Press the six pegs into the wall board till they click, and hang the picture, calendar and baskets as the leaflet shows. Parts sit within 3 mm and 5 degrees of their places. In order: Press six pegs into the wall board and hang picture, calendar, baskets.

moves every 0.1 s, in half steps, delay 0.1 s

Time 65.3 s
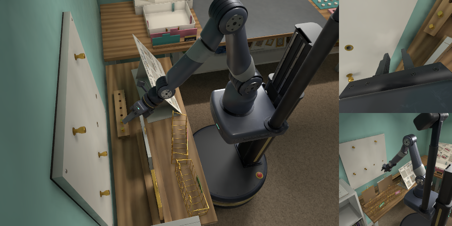C555 R450722398434573483541554573032e540614421

R465544577517500469500
R469546573517500469500
R471550569517500469500
R475554563517500471500
R480560555517500471500
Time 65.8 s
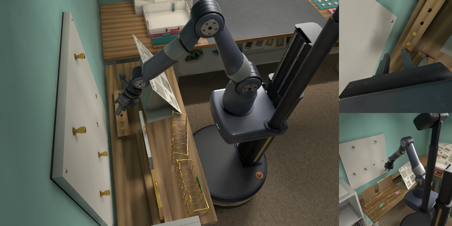C555 R441736418459591496553528580032e524624426

R482568549517500469500
R484576541517498471500
R489586532513498475500
R493578520509498484500
R496562510504500494500
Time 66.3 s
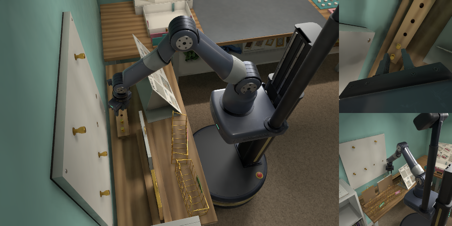C555 R437757429484598508556502583032e507641426

R500538502502500498500
R502514500
hold
hold
R500498500
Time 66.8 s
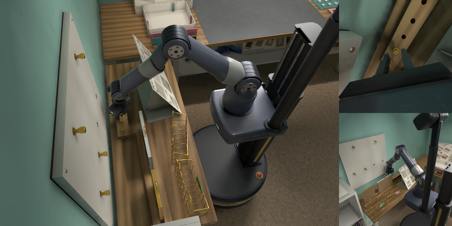C555 R437764429486599510556500583032e504645426

R500508500
R502526500
R502538498
R500542498
R500538498
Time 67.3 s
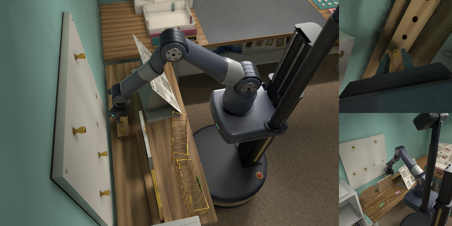C555 R436771429486599510556500583032e501650426

R502528500
R502514500
R502506500
hold
hold
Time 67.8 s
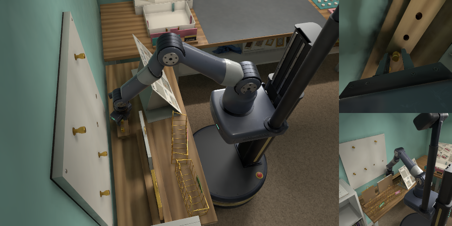C555 R436776429486599510556500583032e500653426

R502498502500500500468
hold
hold
R500498500
hold
hold
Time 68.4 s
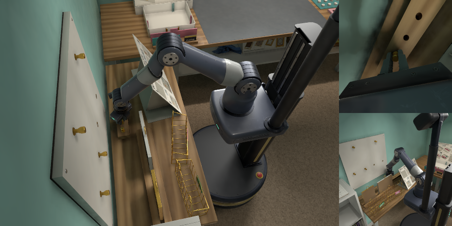C555 R436776429486599510556500583016e500653426

R502488500
R502468500
R504442500498500504500
R508418498498502506500
R510400494493504514500
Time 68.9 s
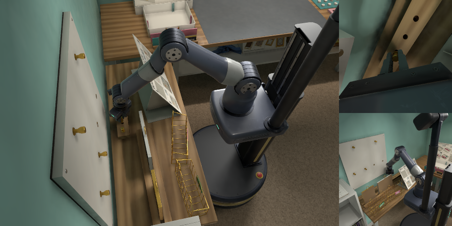C555 R437764429483598509556502583016e505644426

R515396487489506524500
R519402483487506529500
R519408477485506533500
R519418471485506533500
R523426467485504533500
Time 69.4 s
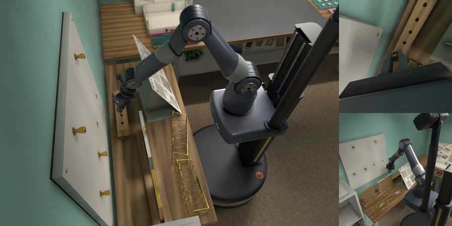C555 R441738423457590499557527578016e524624427

R525432465485504533500
R529436463485506533500
R536442459485506533500
R542448454485504533500
R544452450485502533500
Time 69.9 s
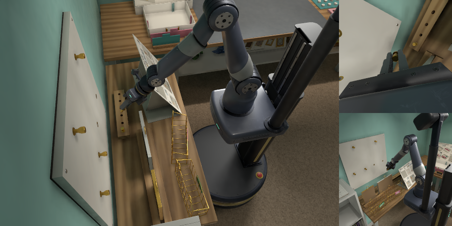C555 R450722412431571490547555569016e542613425

R548456446487502533500
R544460444487502533500
R538464443487502535500
R526466441487502535500
R512470442487502535500
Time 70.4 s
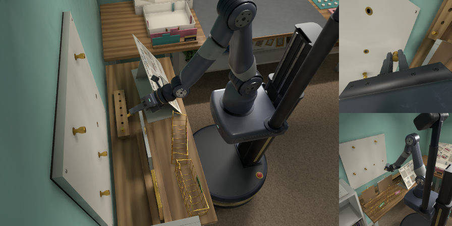C555 R460711397411544485527575561016e550611419

R500474444489502536500
R488478449491506536500
R476480457491508536500
R465482463492510538500
R457482470493512536500
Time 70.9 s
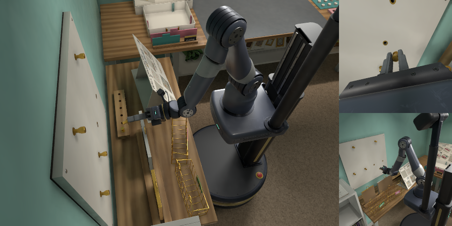C555 R456705383401511488503585553016e538619405

R451482476491512532500
R447486480493510526500
R449492486497506514500
R460494492498502506500
R484496499
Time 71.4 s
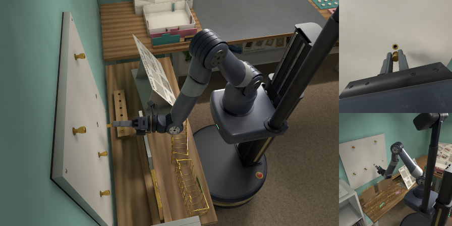C555 R442702378400492496491587549016e528629397

hold
hold
hold
R490494508
R477488513
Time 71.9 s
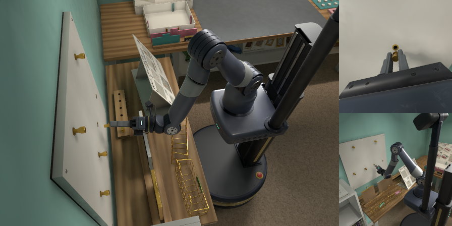C555 R441702379400492496490587549016e528629398

R478492511
R484496503
R486498497
R484498497
R484498499
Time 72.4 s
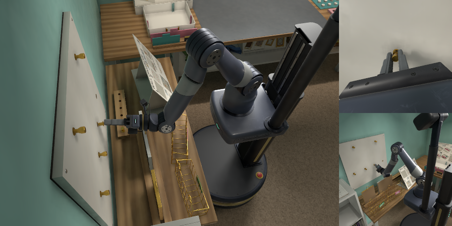C555 R436701379400492496491587549016e526629399

R482498499
R480500497
R476500497
R474498497
R470498495
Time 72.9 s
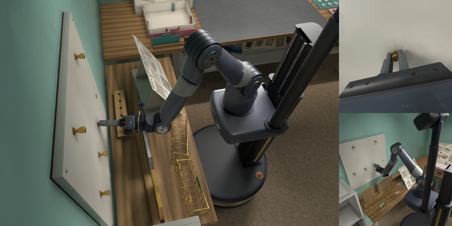C555 R431701378400492496491587549017e524631400

R478498497
R484498499
R492498500
R500498502
R502498502
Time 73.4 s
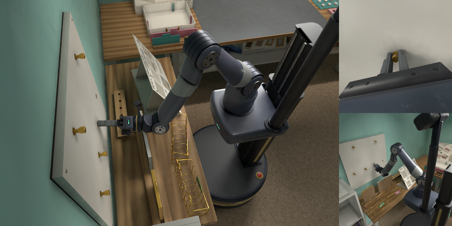C555 R431701378400492496491587549016e524631400

R502498502
hold
hold
R502498502500500502516
hold
hold
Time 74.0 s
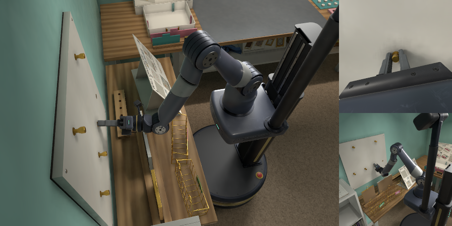C555 R431701378400491495490587549029e524631399

hold
R516500505
R540500512
R565500519500500496500
R587502524502496488500
